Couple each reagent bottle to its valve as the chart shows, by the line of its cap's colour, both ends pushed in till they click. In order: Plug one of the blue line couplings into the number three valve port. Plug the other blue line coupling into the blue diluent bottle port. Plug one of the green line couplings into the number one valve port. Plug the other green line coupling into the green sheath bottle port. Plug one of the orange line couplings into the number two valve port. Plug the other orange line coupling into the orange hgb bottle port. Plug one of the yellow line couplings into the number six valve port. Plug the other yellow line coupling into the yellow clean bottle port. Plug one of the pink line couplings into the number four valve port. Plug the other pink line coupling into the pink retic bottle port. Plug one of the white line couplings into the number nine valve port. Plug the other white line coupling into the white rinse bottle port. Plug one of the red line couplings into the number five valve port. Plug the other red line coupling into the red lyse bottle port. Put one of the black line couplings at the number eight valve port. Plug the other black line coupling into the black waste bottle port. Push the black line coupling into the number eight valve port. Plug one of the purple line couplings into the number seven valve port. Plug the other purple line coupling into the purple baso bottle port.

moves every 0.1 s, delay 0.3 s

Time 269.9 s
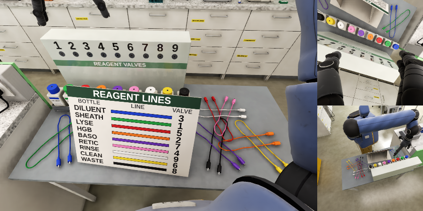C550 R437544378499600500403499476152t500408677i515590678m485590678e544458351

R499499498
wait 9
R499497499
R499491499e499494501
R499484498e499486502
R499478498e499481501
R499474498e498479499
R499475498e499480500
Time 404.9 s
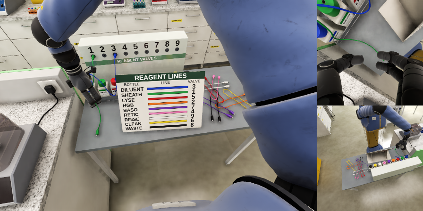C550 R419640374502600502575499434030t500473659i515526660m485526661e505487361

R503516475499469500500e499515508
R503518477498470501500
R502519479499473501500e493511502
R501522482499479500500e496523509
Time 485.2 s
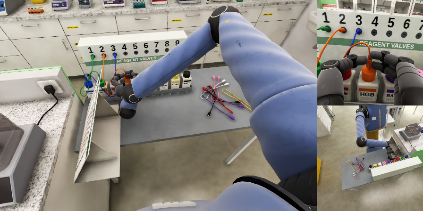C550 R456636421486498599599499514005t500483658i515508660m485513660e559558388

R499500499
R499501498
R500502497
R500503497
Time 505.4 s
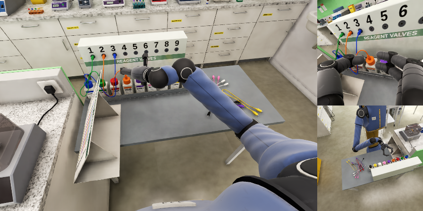C550 R469620408451544576587535535026t500475658i515524660m485524660e603651335

hold
hold
R507499499492493506500e512500493
R516499498484486512500e529494489
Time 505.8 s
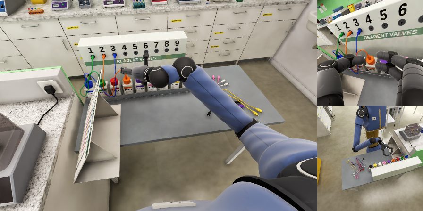C550 R470620408451544575586536535026t500475658i515524660m485524660e603651335

R521500498481483513500e539488488
R520499498481482513500e538487489
R519500498481482513500e532489489
R519500499481480512500e524491493
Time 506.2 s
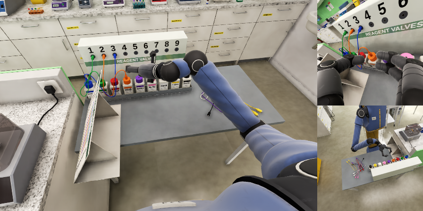C550 R474621407437548561576551539026t500475658i515524660m485524660e608650333

R519499499480479512500e515491498
R520500499479478512500e507491503
R520501499479477512500e500490510
R521501499479475513500e501482518
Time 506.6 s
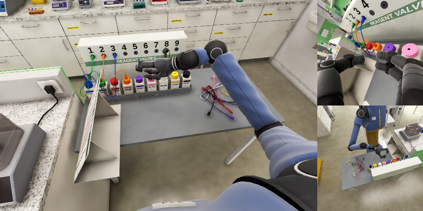C550 R482621406415546526553575539026t500475658i515524660m485524660e621645329

R520501498480476512500e510466526
R522500499483480509500e517458526
R524501498488487505500e519463518
R523501496493494501500e523471506
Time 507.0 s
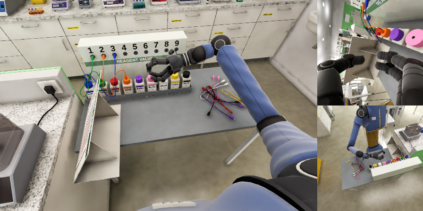C550 R490622404406530482525593526026t500475658i515524660m485524660e622640333

R522501495498501496500e530475494
R522501495500506493500e536475486
R522502495500508492500e535478483
R522502495499508491500
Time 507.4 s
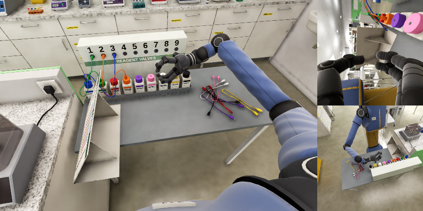C550 R501623403409520464516598513026t500475658i515524660m485524660e632625338

R522502495498508491500
R522503495496509491500
R521502495495509492500
R521502495494509493500
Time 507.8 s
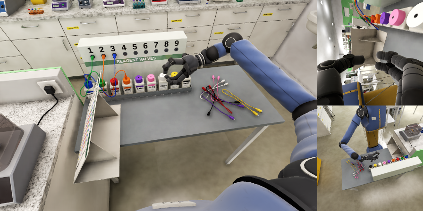C550 R511625401409532475530595510026t500475658i515524660m485524660e646617332

R522502496493509493500
R522502496492509494500
R521502495490509495500
R521502495489509496500
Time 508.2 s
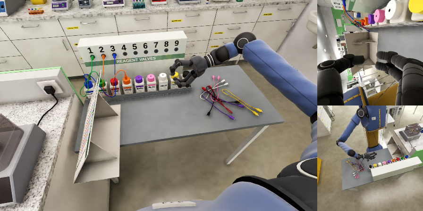C550 R521627400410541484542591496026t500475658i515524660m485524660e656612323

R521502495489509497500
R522503495489511498500
R522503495490515498500e530472468
R521503495491517497500e537453465
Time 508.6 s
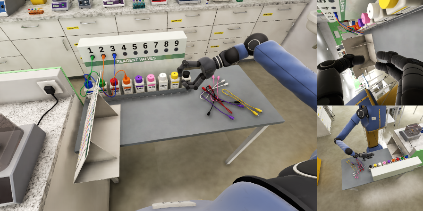C550 R531628398411545490546586476026t500475658i515524660m485524660e663608315

R519502495494519497500e535442467
R516503495495520496500e530438470
R515502495495521495500e524438474
R514502496496522494500e518436480
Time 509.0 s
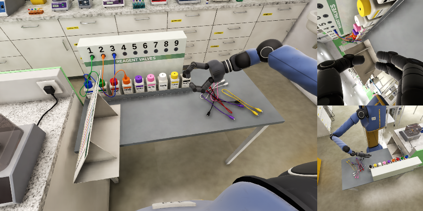C550 R540630397412548504541578453026t500475658i515524660m485524660e675595303

R514502496496523494500e513432485
R515502495495525494500
R518503495493529493500
R520504495491532492500
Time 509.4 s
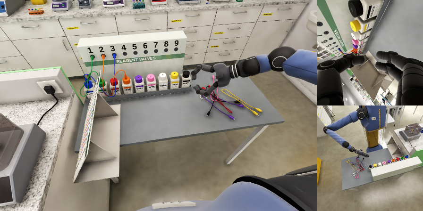C550 R548632397422556527529571436026t500475658i515524660m485524660e685569292

R520505495490531493500
R519505496490529494500
R516503497492524495500
R513502498493519496500
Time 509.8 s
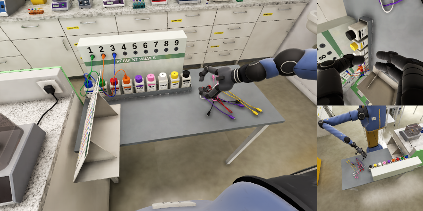C550 R557634395445568549503560420026t500475658i515524660m485524660e687545290

R510502498493517496500
R509502498494516496500
R509501499494515497500
R509501499494515498500
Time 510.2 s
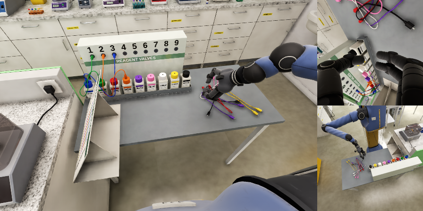C550 R564636394466577555477550416026t500475658i515524660m485524660e687561291

R508501499494514498500
R508502499494514498500
R508502499494513498500e486510522
R506500499495510498500e492494518
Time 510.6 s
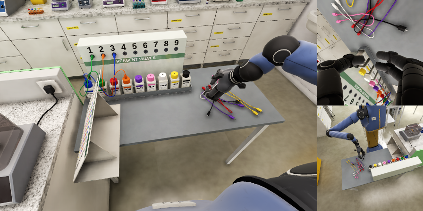C550 R569638394480582554460543419026t500475658i515524660m485524660e682579298

R504499499496508499500e496485513
R503499498497506499500e498484509
R503499498497506499500e501482507
R503500499497506500500e500481506
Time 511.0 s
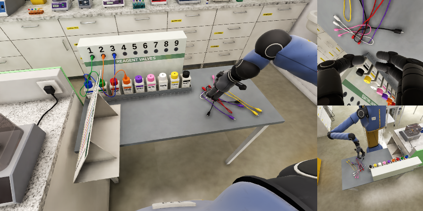C550 R573639394490586550446538424026t500475658i515524660m485524660e677584306

R503500499497506500500e502481504
R503499499497506500500e502481504
R504499499497506500500e502483503
R504500498497506500500e501483503
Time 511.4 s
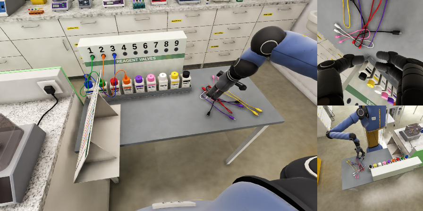C550 R575640393495588547438534429026t500475658i515524660m485524660e676575312

R503499498497506500500e502482503
R503499499497506501500e502482501
R504500499497507501500e501486501
R505500498497507501500e500484501
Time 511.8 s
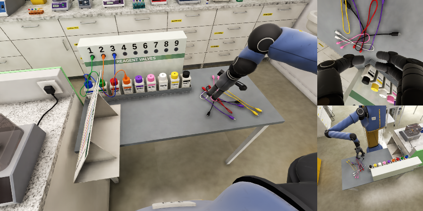C550 R577641393498590544433531433026t500475658i515524660m485524660e676570314

R505500498497507501500e500483501
R506499499497508501500e500485501
R506499499496508501500e499487502
R505500498496508501500e499490502
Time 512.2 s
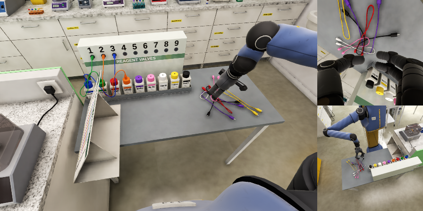C550 R580641393501592540425527439026t500475658i515524660m485524660e675562316

R505500498497508501500e500489501
R506500499497509501500e499487502
R508499499496511501500
R508499498495512501500
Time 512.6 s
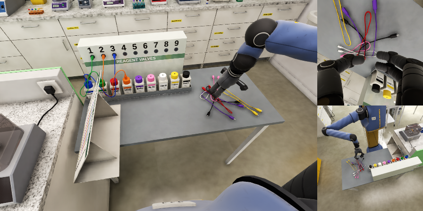C550 R583642392504594534418523448026t500475658i515524660m485524660e675557318

R508499499496512501500
R509499499496512501500
R510499498495513501500
R511499498495515501500e498476502
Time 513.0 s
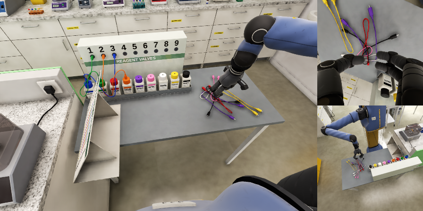C550 R587643392508596527409517463026t500475658i515524660m485524660e674550320

R512498498495517501500e496475503
R512498498494518501500e495479504
R517497498492523502500e495483503
R521496498491528503500e497483500
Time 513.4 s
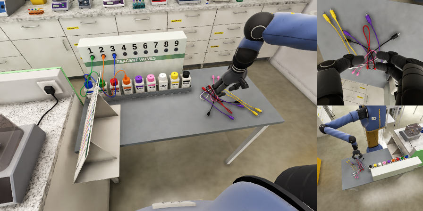C550 R592644392510598518402513484026t500475658i515524660m485524660e672542321

R523497498491531504500e501488496
R524497498491531505500e504494492
R524497497492531506500e507500488
R524497497493531506500e511506483
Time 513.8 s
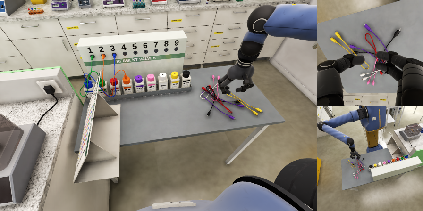C550 R600643391510599503402509517026t500475658i515524660m485524660e671535321

R524498497494531507500e514513479
R524498497495530508500e516518475
R525497496496530509500e517520470
R524497496497530509500
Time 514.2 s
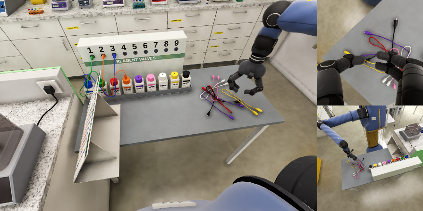C550 R611642390497599489421504561026t500475658i515524660m485524660e675534315

R517497497499522506500
R509497498500512502500
R504496499501507500500
R504496498501506500500
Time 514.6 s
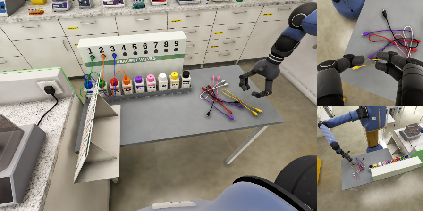C550 R621642388479597489455500589026t500475658i515524660m485524660e682544302

R505497497500507500500
R505497497500507500500
R504497498501506500500
R502497499501505500500
